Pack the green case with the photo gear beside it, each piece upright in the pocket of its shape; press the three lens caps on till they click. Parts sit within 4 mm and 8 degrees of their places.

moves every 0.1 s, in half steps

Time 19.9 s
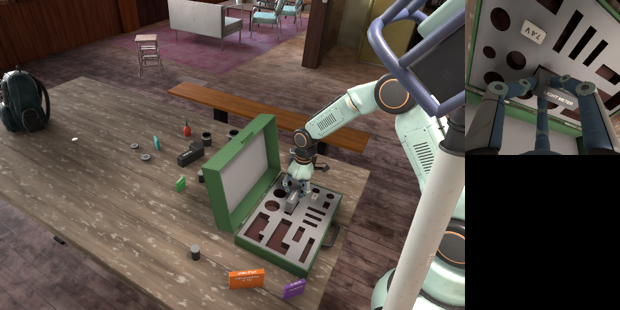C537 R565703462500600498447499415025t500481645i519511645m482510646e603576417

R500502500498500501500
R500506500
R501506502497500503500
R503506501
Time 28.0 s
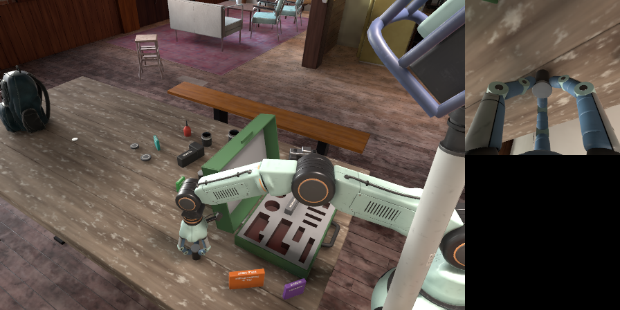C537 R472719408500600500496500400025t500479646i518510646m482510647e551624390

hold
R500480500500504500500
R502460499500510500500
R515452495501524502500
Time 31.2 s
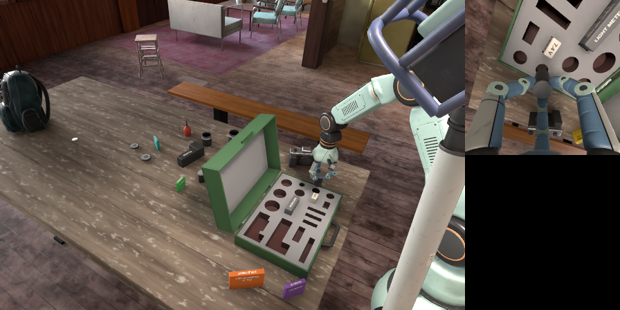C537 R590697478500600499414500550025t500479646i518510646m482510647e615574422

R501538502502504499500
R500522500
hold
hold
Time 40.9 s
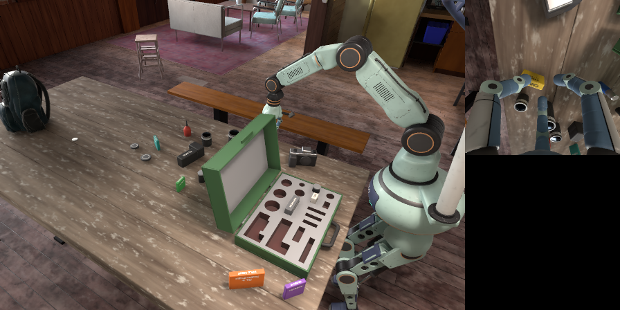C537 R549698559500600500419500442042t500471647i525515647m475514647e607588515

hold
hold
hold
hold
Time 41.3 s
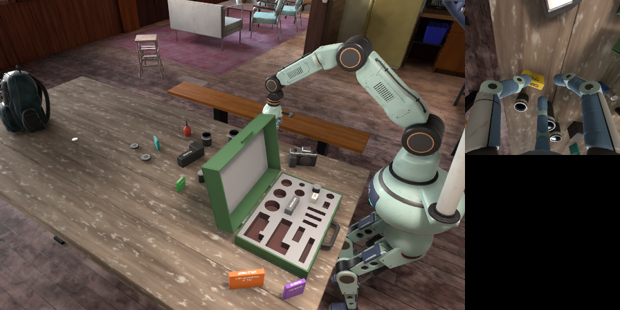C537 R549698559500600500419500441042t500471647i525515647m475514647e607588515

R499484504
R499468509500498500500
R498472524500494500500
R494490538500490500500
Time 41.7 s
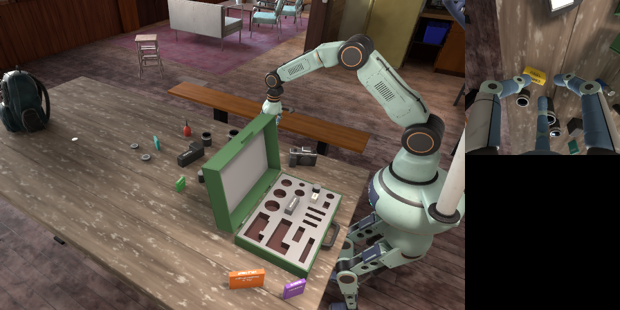C537 R548693560500600500420500440042t500471647i525515647m475514647e608587515

R491522549500490500500
R490552552500490500500
R493564542500492500500
R496560527500494500500
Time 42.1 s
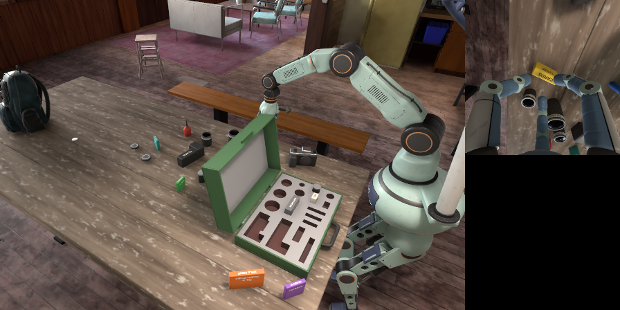C537 R547702572500600499425500434042t500471647i525515647m475514647e605597522

R498550513
R500540506
R501520502
hold
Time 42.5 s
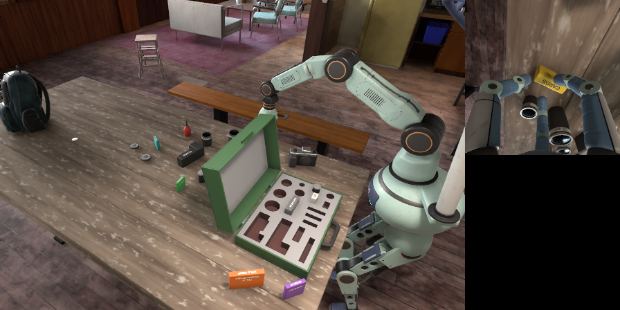C537 R547710574500600499426500433042t500471647i525515647m475514647e603602525

hold
R497522499502498499500
R497542499
R498542501
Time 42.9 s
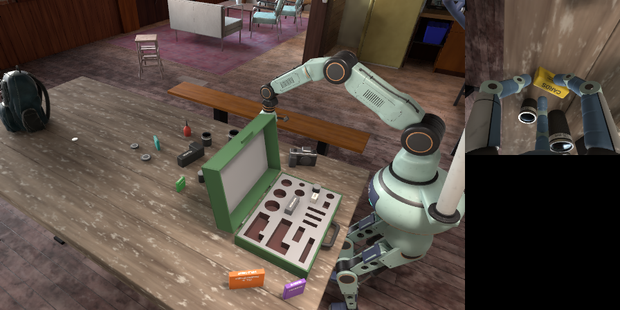C537 R546713573500600500426500432042t500471647i525515647m475514647e602605525

R500532500
R500518500501500502500
hold
hold
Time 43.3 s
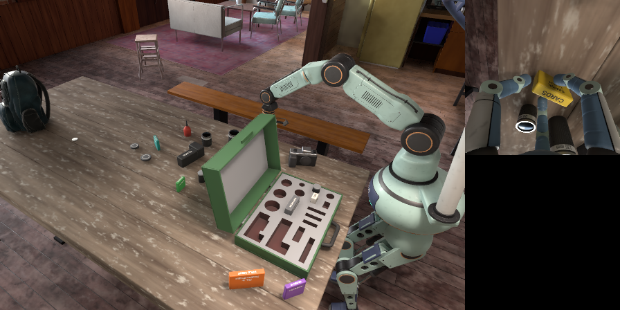C537 R546719573500600500426500432042t500471647i525515647m475514647e601607526

Rt500505500i495497500m505497500
hold
Rt500505500i495497500m505497500
Rt500505500i495497499m505497499
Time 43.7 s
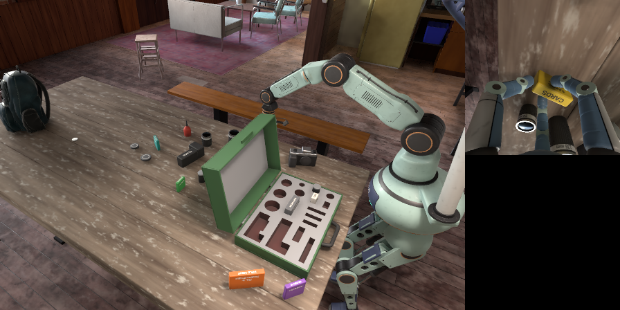C537 R546719574500600500426500432030t500476646i520512647m480511647e601607526

Rt500505500i495497499m505497499
Rt500505500i495497500m505497500
Rt500501500i499499500m501499500
Rt500504498i494496497m506497497
Rt500508496i489494494m512494494
Rt500511495i486493492m514493492
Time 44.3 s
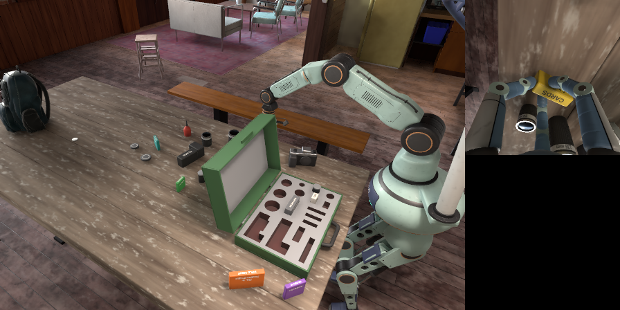C537 R546719574500600500426500433023t500480646i517509646m483509647e601607526

Ri487493493
Rt500509496
hold
hold
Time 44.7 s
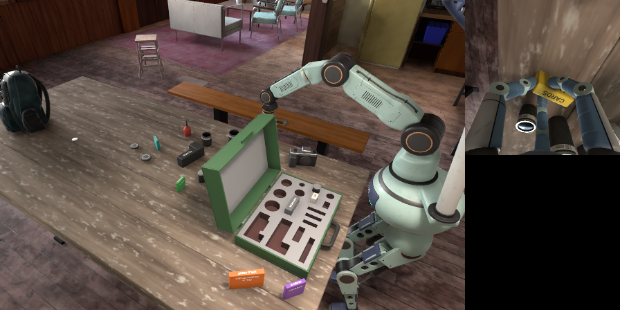C537 R546719574500600501426500432022t500481646i516509646m483509646e601607526

R499482498
R504464492500498500500
R514452474500496500500
R526448453499496498500
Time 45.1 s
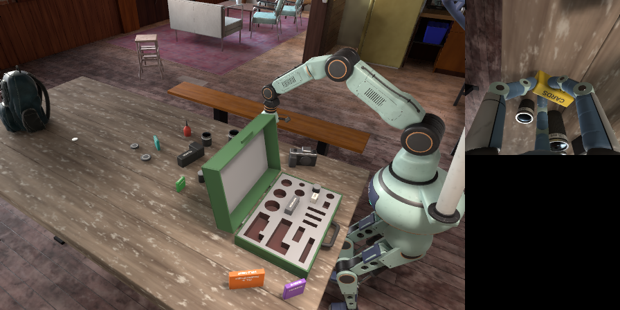C537 R548713571500600501427500431022t500481646i516509646m483509646e603601524

R536438431501496497500
R544432418501496497500
R548428412499494498500
R547430408499494496500
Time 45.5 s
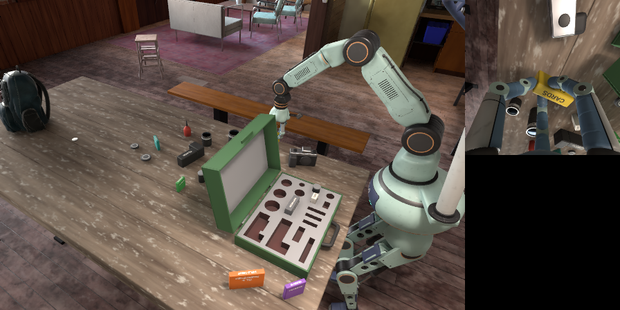C537 R558696552500600502430502429022t500481646i516509646m483509646e611582512

R547434408499496496500i486495493m512494494
R548436404499496498500
R546444398
R542454393499498496500
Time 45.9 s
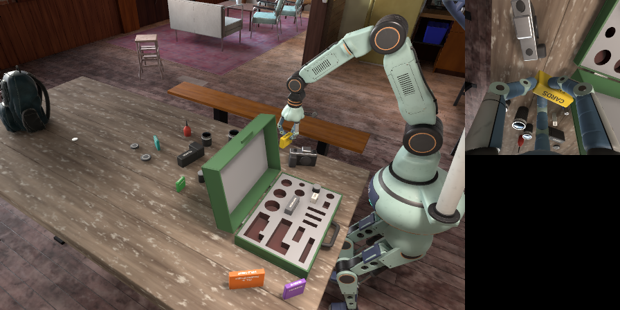C537 R566685533501600503432502427022t500481646i516509646m483509646e624566497

R532474388
R519494382497500499500
R510508379496498499500
R500516375496496499500
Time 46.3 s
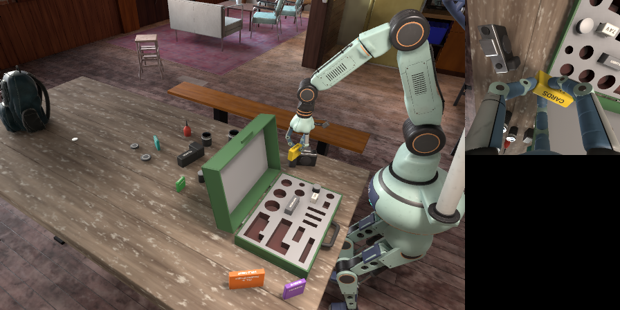C537 R571683505502600502433503426022t500481646i516510646m483509646e631560486

R494522377498494501500
R492524378498494501500
R491524379496492499500
R488526377496492501500m514494494
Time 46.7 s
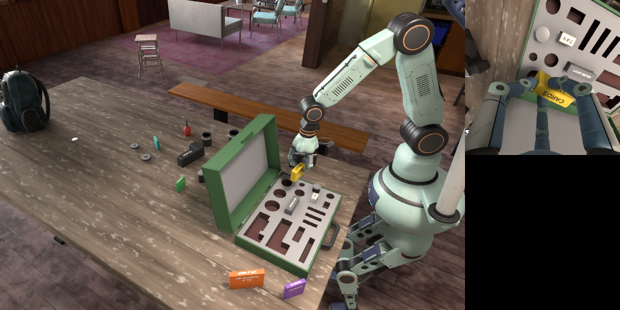C537 R570688478501600502437502423022t500481646i516510646m483509646e629561479

R487526380496492501500
R488528377496490501500
R486528378496490501500
R487528380496492501500
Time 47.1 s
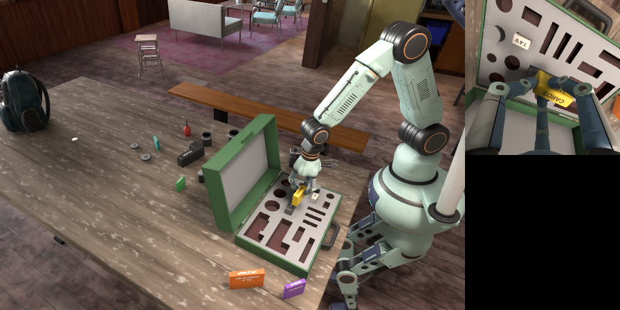C537 R567694452501600501442501419022t500481646i516510646m483509646e622564470

R487530382496492501500
R487530388498492501500
R489528406498492501500
R491526431
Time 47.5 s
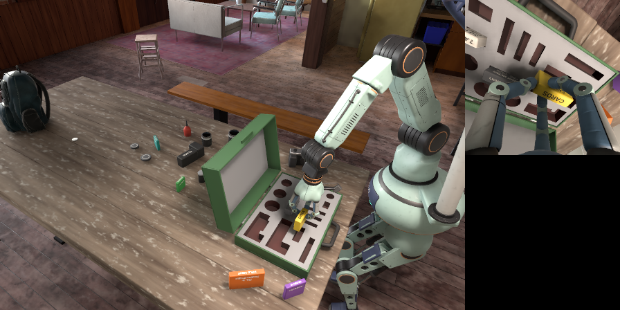C537 R565700431500600501447501415022t500481646i516510646m483509646e616570459

R496526463496498501500
R497528484m515495493
R499518496498498501500
hold
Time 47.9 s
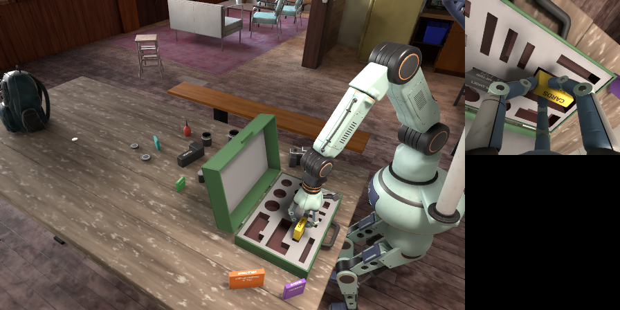C537 R564704427500600500447500415022t500482646i516510646m483510646e612574455

hold
hold
R501502502
R499504503
R499506503
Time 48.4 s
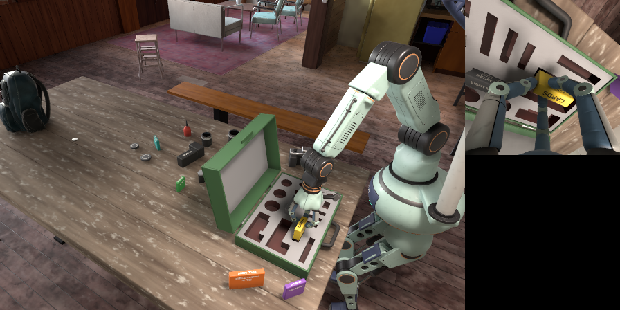C537 R564705428500600499448499415022t500482645i516510646m483510646e612574455

R499508503499498503500
R501508502
R501508502
R500510500
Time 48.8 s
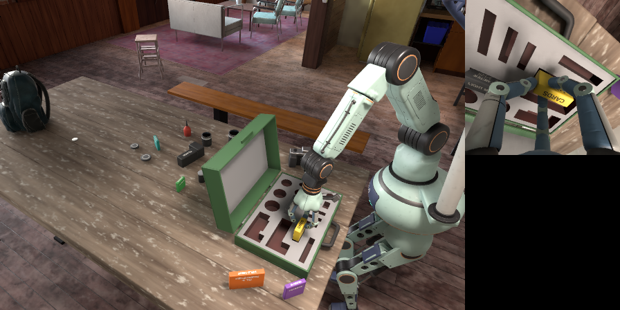C537 R564707428499600499449498414022t500482645i516510646m483510646e611575455

R500512500
R500512500
R500512500
R500510500
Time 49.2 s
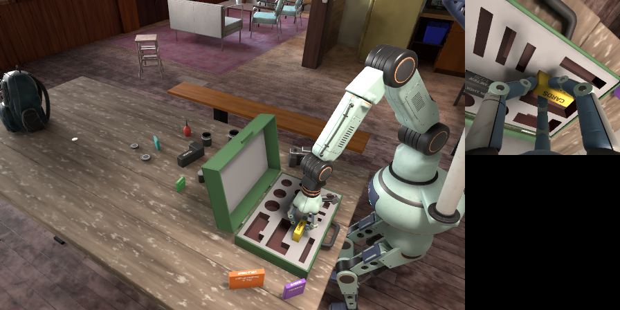C537 R564709428499600499448499414022t500482645i516510646m483510646e610576454

R500510500
R500510500
R500510500
R500512500
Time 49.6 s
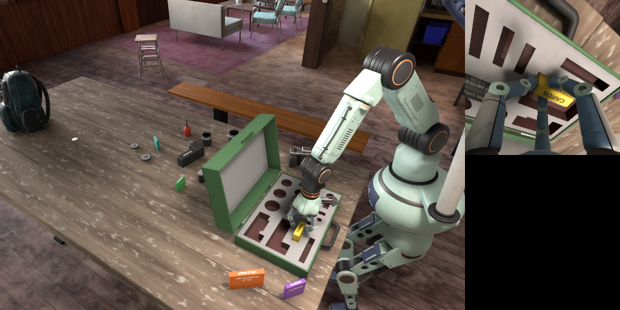C537 R564711428499600499448499414022t500482645i516510646m483510646e608577454

R500512500
R500508500
hold
hold
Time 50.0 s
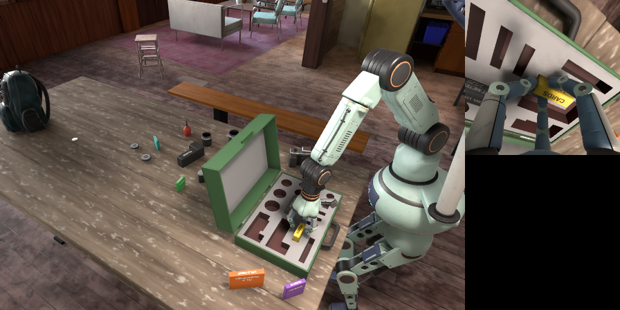C537 R564713428499600499448498414022t500482645i516510646m483510646e608578453

Rt500504499i493497497m508497497
Rt500499500i499500500m501500500
Rt500498500i502501500m498501500
Rt500496500i503502500m497502500
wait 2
Rt500499500i502501500m499501500
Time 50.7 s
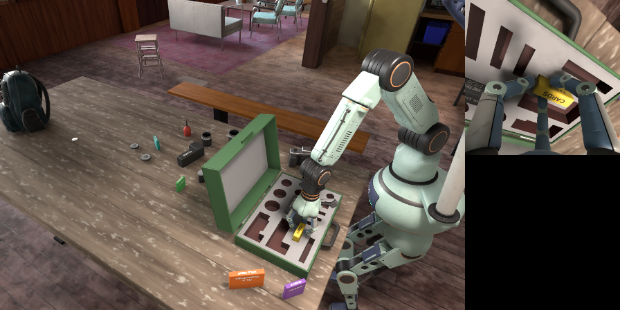C537 R564713428499600499448498414030t500477646i519512646m480512646e608578453

Rt500499500m499501500
R500490500t500498500
R500474500500502500500i501500500m499500500
R497462497500506500500t500498501i502501500m498500500
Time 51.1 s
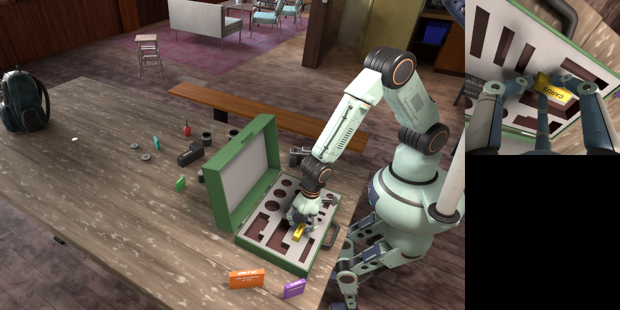C537 R564710428499600499447498415033t500475646i521512646m479512646e609577454

R490460491500512500500
R474462473500522500500
R454466452499530498500
R439468438499536498500
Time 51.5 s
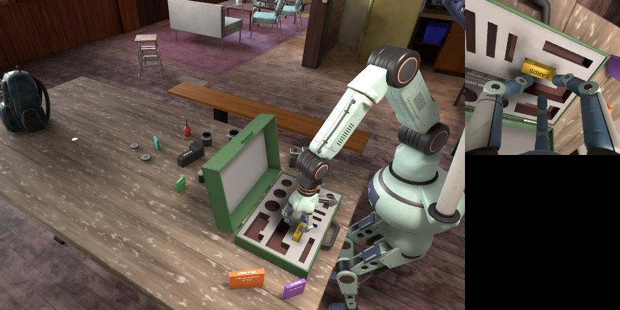C537 R559702422499600499436498424036t500474647i523513646m477513646e611576453

R432472430499536498500
R432478424500534500500
R431482420500532500500
R433488419500532500500
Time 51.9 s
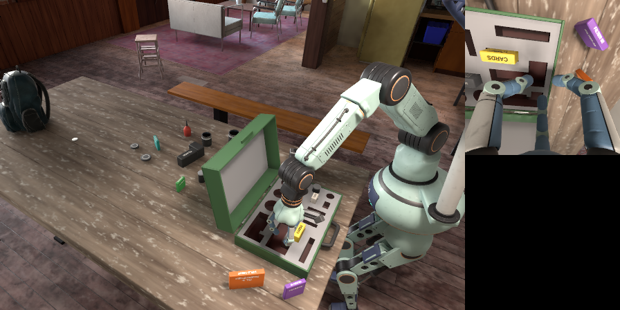C537 R544697406500600500418500443036t500474647i523513646m477513646e605585445

R433492419498530501500
R436498423498534501500
R439506426500540500500
R448518440501540502500
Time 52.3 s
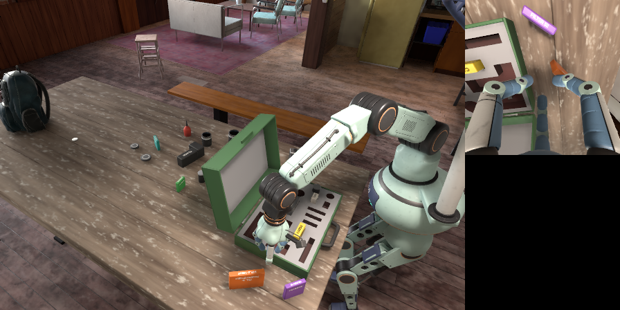C537 R528697388501600501404501471036t500474647i523513646m477513646e597602434

R462528458499538503500
R476532474499530503500
R488532489498516501500
R494526496498508501500
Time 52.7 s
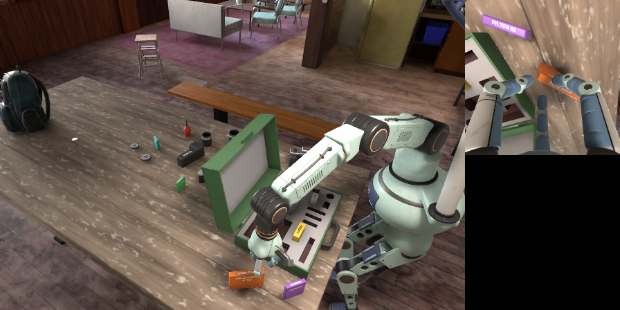C537 R524704383501600500401501489036t500474647i523513646m477513646e593616429

hold
hold
hold
hold
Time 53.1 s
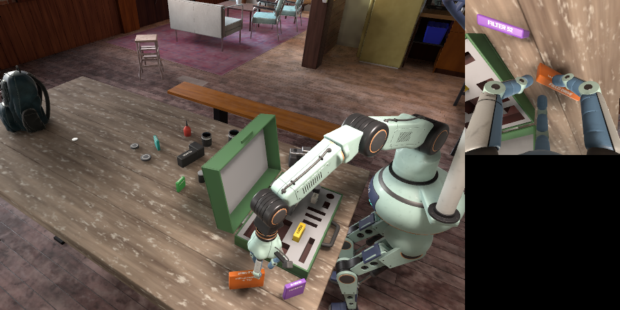C537 R524704383500600500401500490036t500474647i523513646m477513646e593616429

R500524500
R500544500502500499500
R498544501
R498532501
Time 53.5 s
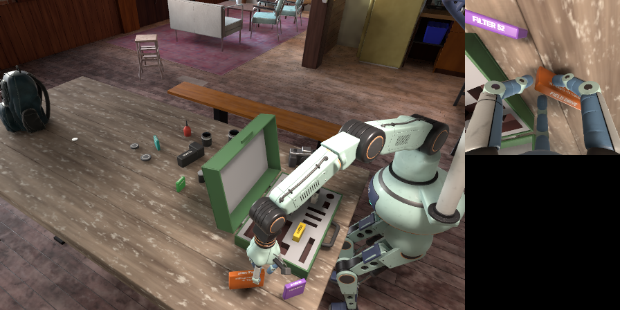C537 R524711383501600501401501490036t500474647i523513646m477513646e592621428

R500518500
hold
hold
Rt500506500i496498500m504498500
hold
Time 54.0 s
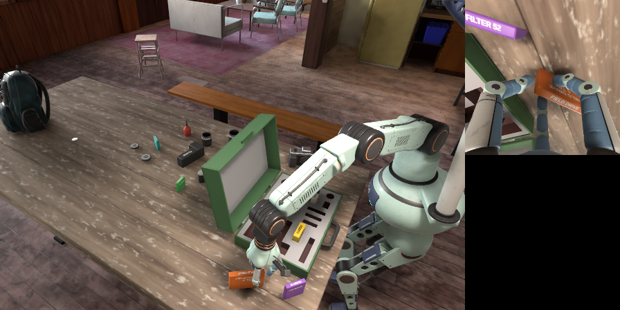C537 R524714383500600501401500490034t500476647i522513646m478512647e592622428

Rt500506500i496498500m504498500
Rt500506500i496497500m504498500
Rt500505500m504498500
Rt500501499i496497500m504498500
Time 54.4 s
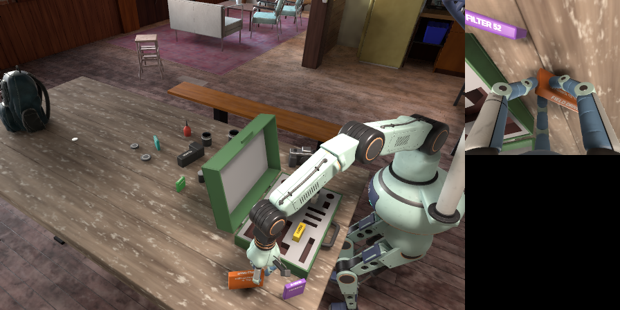C537 R524714383500600501401500490023t500482647i518510646m482510647e592622428

Rt500499500i496498500m504498500
Ri496498500m505498500
Rt500504499i495497498m505497498
Rt500513494i486492491m515492491
Rt500520489i476487483m525486482
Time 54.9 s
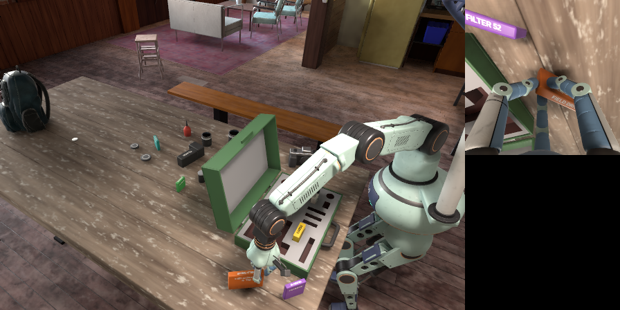C537 R524714383500600501401500490016t500485646i514508646m486508647e592622428

Rt500522487i473485480m528485479
Ri473485480
Ri473485480
hold
Ri472486480m528486479
hold
R500496500
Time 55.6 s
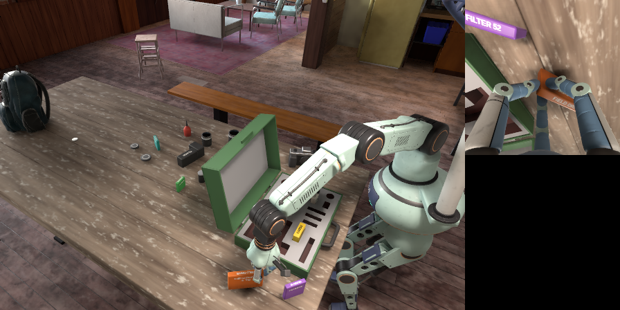C537 R524714383500600501401500490012t500487645i513507645m487507645e592622428

R500482500500498500500
R503464503500494500500
R515450512500488500500
R528440520500480500500t500515491i471487479m529487479
